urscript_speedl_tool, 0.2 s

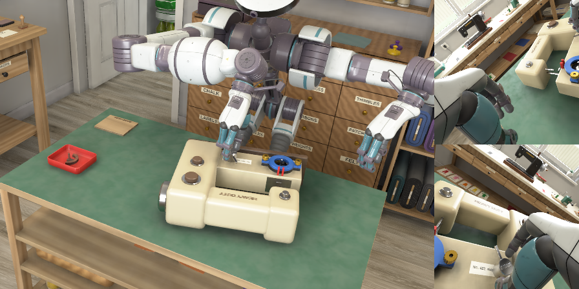R 103 742 1207, -2 100 -2, -47 -3 -88, 26, tips 21 26 153, 22 90 155, 9 54 93. L 469 670 1089, 0 100 1, 70 -1 72, 30, tips 22 -32 153, 34 -83 155, 9 -83 155. Base. Camera 874, 4 52 86, 100 -8 0

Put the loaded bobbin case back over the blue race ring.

speedl(in_tool([0.000, 0.000, 0.000, 0.00, 0.00, 0.00]), a=5) # right
rq_move(215) # right
set_thumb([0.000, 0.015, 0.000]) # right
set_index([0.000, -0.015, 0.000]) # right
set_middle([0.000, 0.000, 0.000]) # right
speedl(in_tool([0.000, 0.000, 0.000, 0.00, 0.00, 0.00]), a=5) # left
rq_move(190) # left
set_thumb([0.000, 0.000, 0.000]) # left
set_index([0.000, 0.000, 0.000]) # left
set_middle([0.000, 0.000, 0.000]) # left
set_base([0.000, 0.000, 0.00])
